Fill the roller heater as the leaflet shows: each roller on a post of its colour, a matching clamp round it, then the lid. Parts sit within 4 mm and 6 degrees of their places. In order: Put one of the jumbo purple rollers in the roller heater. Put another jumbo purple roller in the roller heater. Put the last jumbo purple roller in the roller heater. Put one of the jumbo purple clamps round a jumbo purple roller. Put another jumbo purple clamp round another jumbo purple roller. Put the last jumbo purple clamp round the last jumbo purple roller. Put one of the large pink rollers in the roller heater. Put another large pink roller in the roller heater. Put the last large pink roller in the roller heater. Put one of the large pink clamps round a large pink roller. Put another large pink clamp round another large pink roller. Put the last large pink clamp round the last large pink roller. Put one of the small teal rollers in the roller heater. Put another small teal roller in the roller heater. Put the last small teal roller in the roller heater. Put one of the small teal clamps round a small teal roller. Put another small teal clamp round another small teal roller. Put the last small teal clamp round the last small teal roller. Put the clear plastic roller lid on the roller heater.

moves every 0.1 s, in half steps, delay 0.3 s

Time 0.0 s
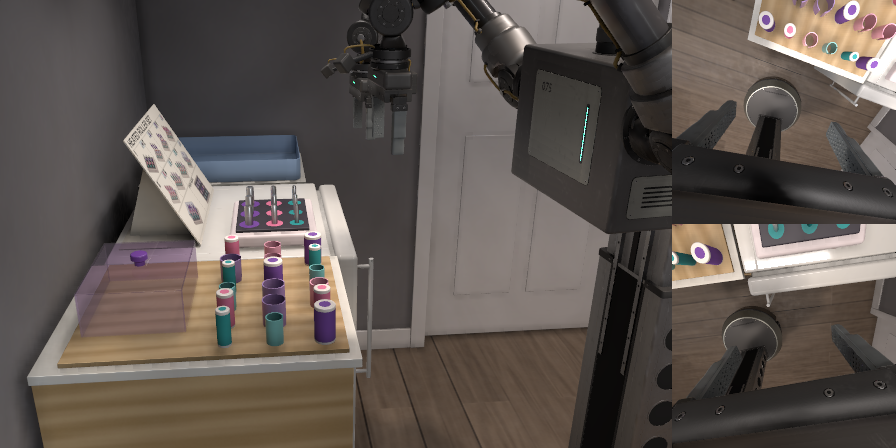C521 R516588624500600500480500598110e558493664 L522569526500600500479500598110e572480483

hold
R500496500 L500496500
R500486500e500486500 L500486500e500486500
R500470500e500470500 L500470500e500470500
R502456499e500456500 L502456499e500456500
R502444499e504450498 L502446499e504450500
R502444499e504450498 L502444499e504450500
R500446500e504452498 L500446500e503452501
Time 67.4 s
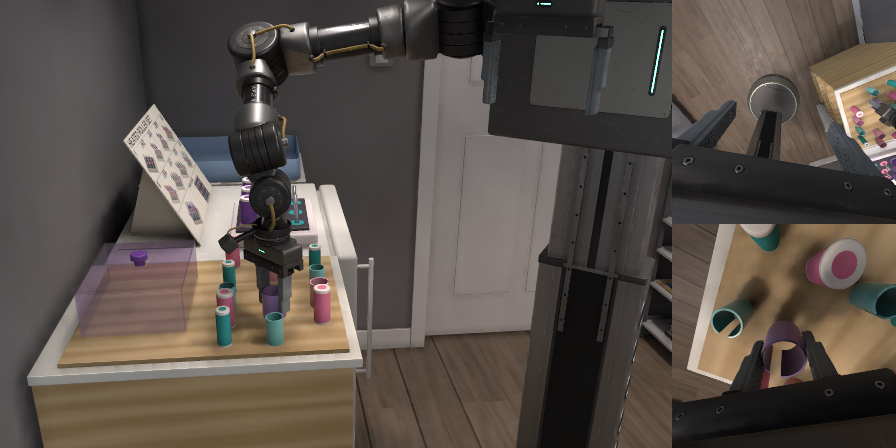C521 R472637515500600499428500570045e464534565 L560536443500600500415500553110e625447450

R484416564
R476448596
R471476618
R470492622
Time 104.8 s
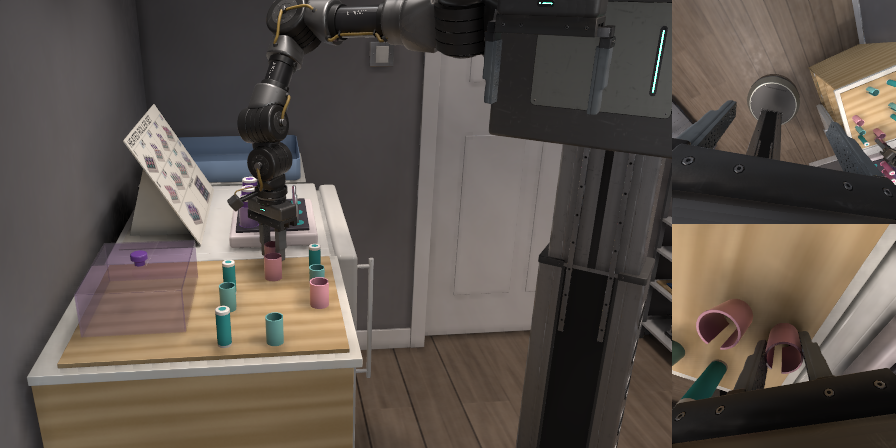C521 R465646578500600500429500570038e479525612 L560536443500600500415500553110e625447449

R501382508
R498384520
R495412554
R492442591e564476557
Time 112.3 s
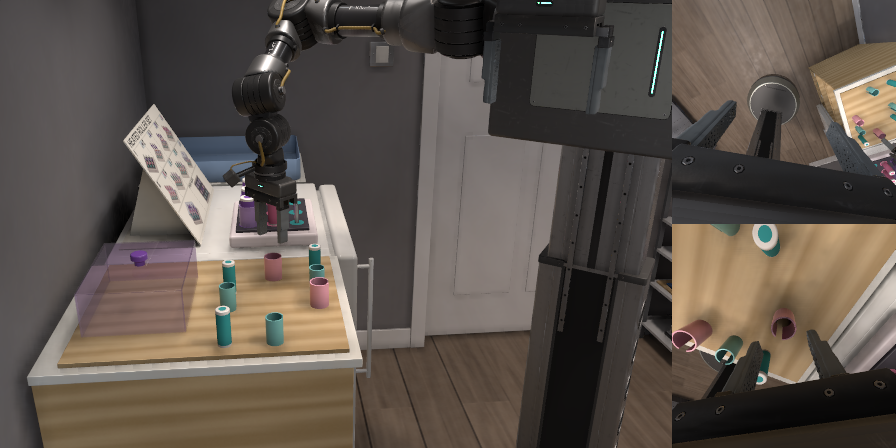C521 R467628563500600500429500570055e479524612 L560536443500600500415500553110e625447450

R503574501
R501580502
R500566500
R500542500500500500460
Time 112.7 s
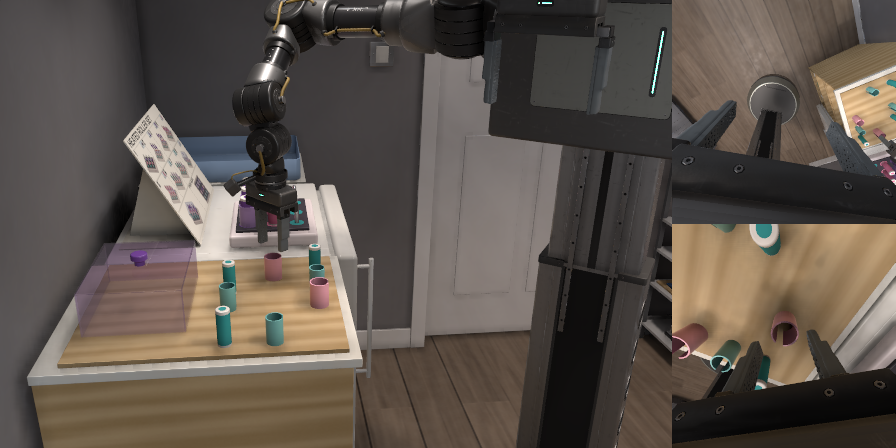C521 R467637563500600500429500570055e476526607 L560536443500600500415500553110e625447450

R502518499500500500460
R502508499500500500460
R502502499498500501462
hold
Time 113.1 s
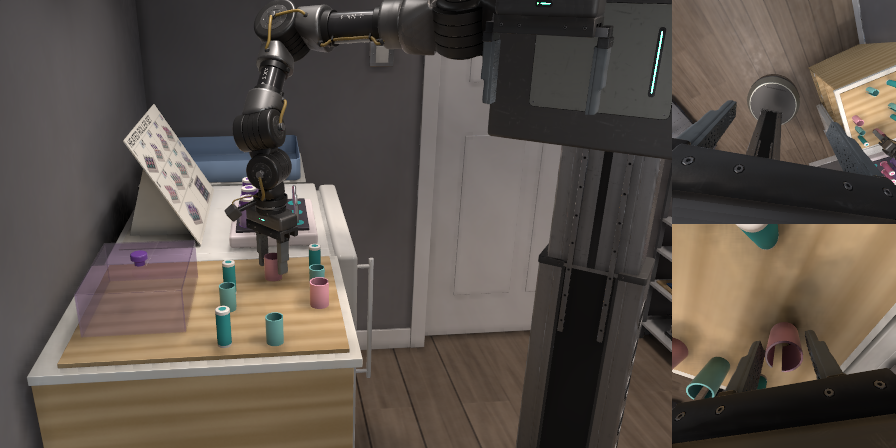C521 R467647563500600500429500570038e473529601 L560536443500600500415500553110e625447450

hold
hold
hold
hold
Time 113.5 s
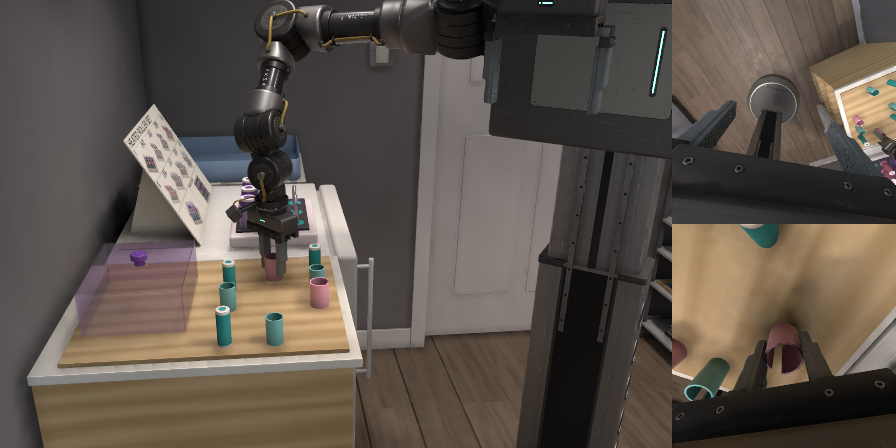C521 R467647562500600500429500570038e473529602 L560536443500600500415500553110e625447450

R500478500
R500450500
R500414500
R501394502
R501382508e538480557
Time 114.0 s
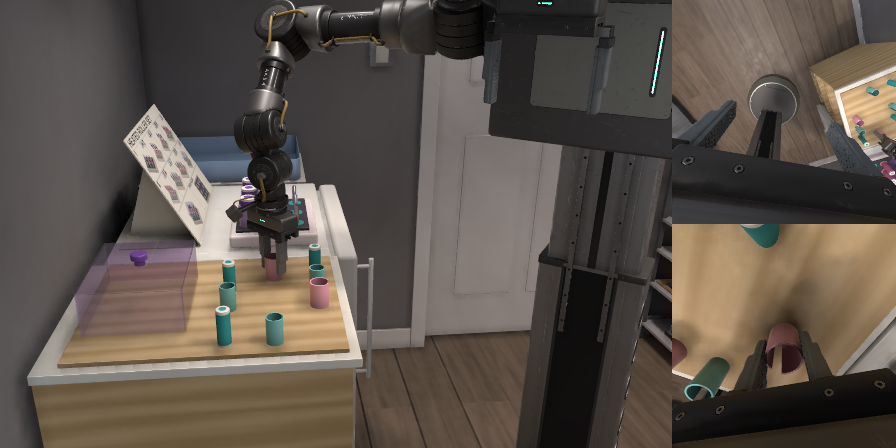C521 R467644562500600499429501570038e474527604 L560536443500600500415500553110e625447450

R500386520e542488556
R496410552502500499500
R492440586
R490470611e569476572
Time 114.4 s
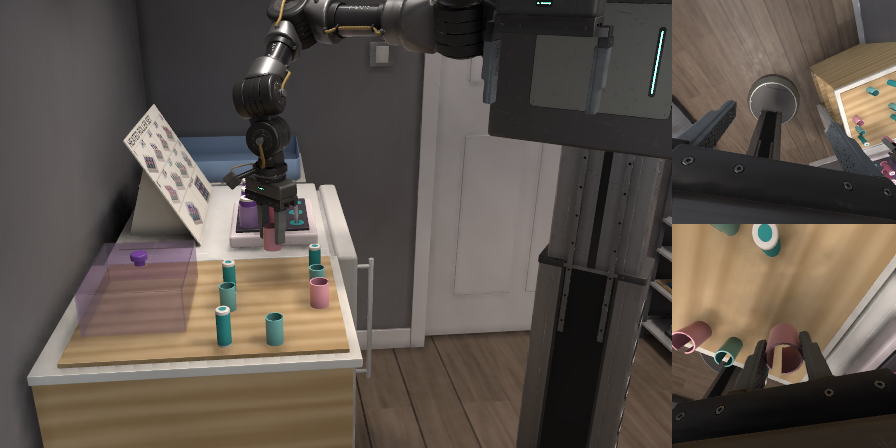C521 R467624563500600499429501570038e482523616 L560536443500600500415500553110e625447450

R489488620
R489496620
R490498618
R489498619e561488545
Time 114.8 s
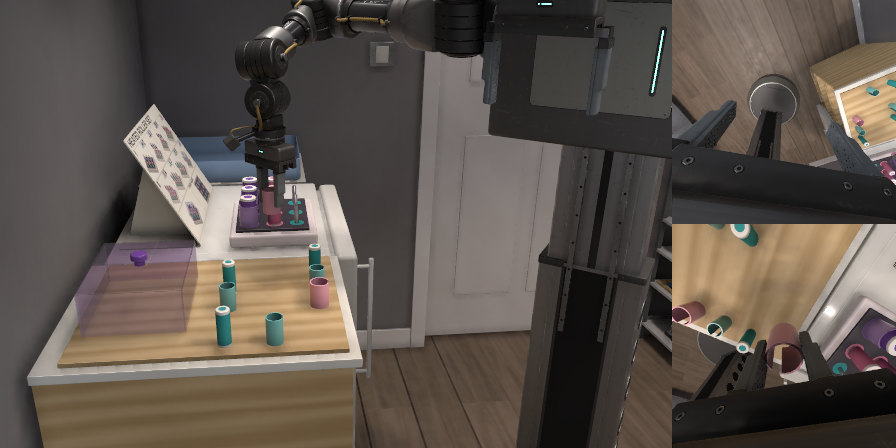C521 R465613580500600499429501570038e495519630 L560536443500600500415500553110e625447449

R489500619
R489500619
R490500618
R491500613
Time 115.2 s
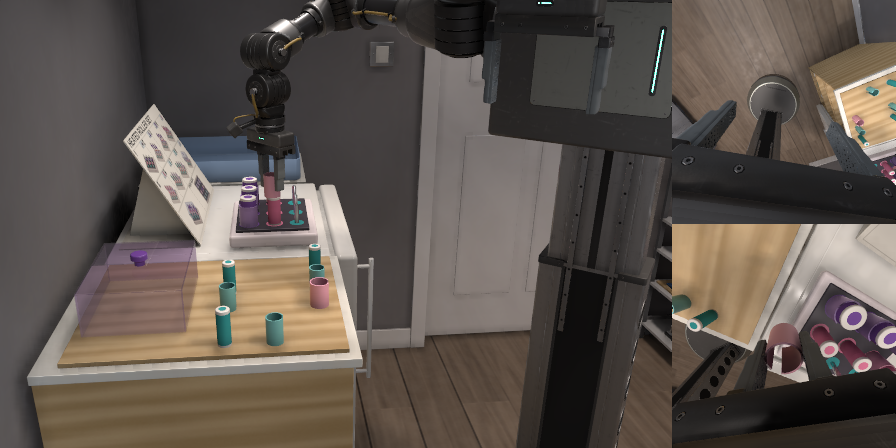C521 R463613604500600499428501570038e507516639 L560536443500600500415500553110e625447449

R491502604
R492502582e515502509
R494504557
R498504529
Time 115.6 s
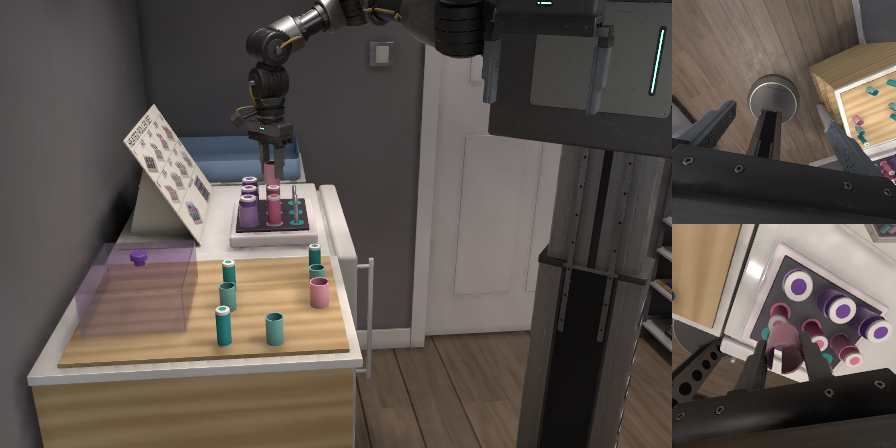C521 R461613629501600499429501570038e513513642 L560536443500600500415500553110e625447449

R499502512
hold
hold
hold
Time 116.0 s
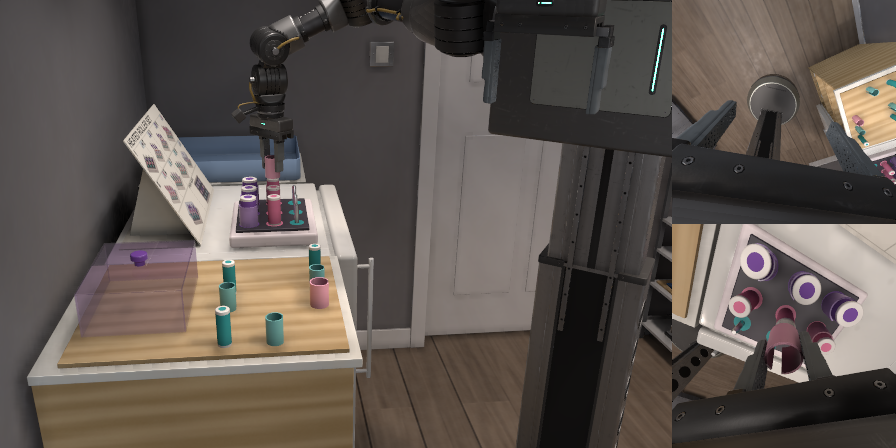C521 R461614637500600499429501570038e514514643 L560536443500600500415500553110e625447449

hold
R502512499
R502524499
R500530500
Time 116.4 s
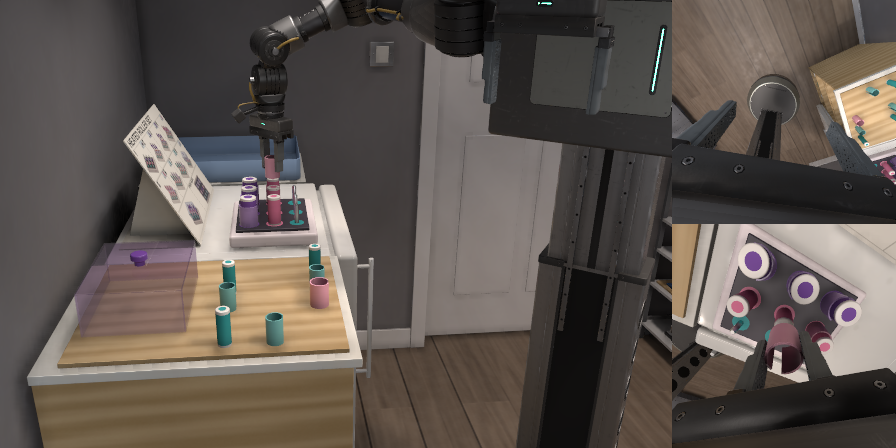C521 R461614637500600500429500570038e514514643 L560536443500600500415500553110e625447449

R500528500
R499526498
R502528499
R502542499
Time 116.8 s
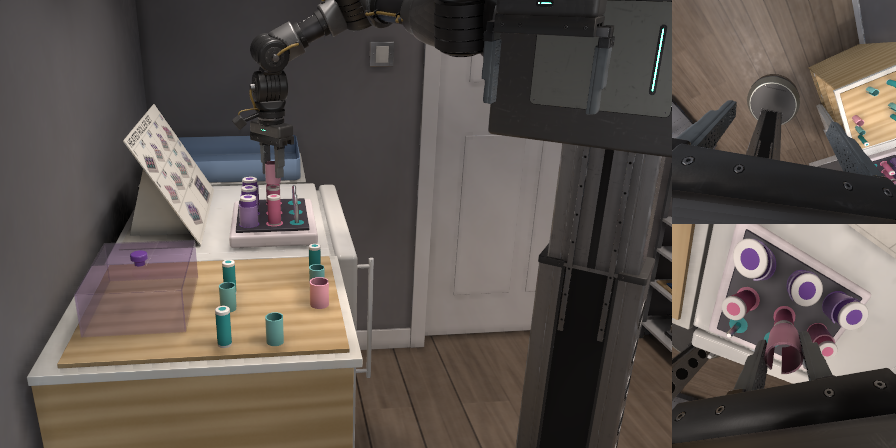C521 R461620637500600500429501570038e512517642 L560536443500600500415500553110e625447449

R502554499
R500562500
R498562501
R500550500
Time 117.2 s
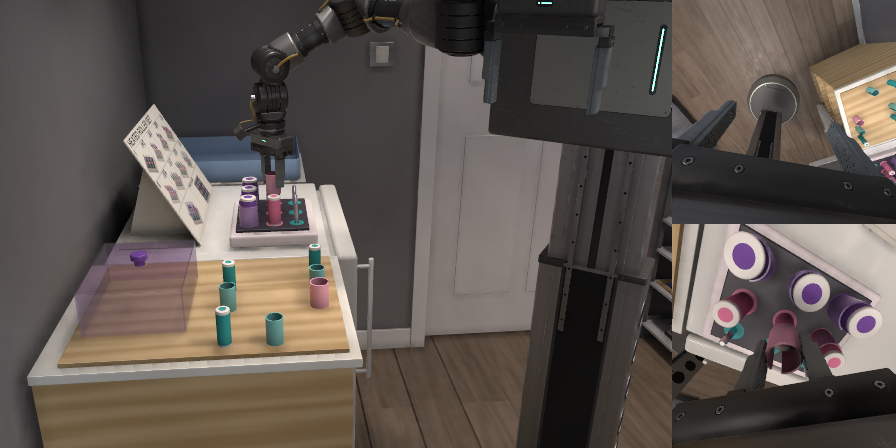C521 R461627637500600499429501570038e510521641 L560536443500600500415500553110e625447449

R500532500
R502514499
hold
hold
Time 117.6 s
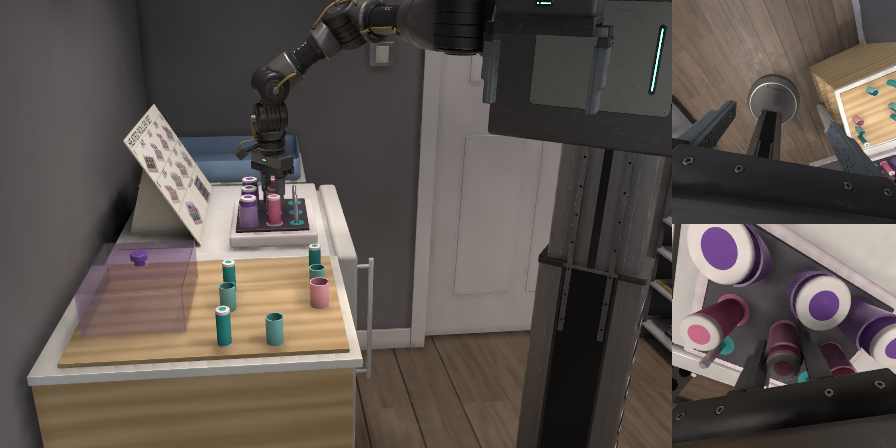C521 R461637637500600500429501570038e508527639 L560536443500600500415500553110e625447449

hold
hold
R500500500500500500517
hold
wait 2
